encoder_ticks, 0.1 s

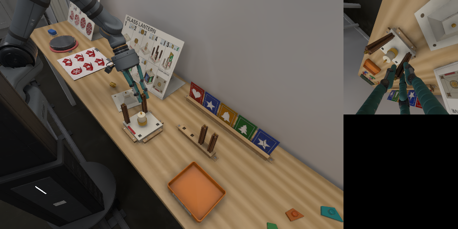R joints 30 62 32 115 -73 43 20, 25 -474 913, -53 -19 -82, 78 27 -57, 26. Torso joints 730. Base. Camera -571 -370 1490, 60 -25 -76, -36 -93 2
2394,2750,2414,3352,1215,2532,2280,26,730,0,0,2048

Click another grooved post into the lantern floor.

2394,2749,2414,3352,1217,2533,2280,31,730,0,0,2048
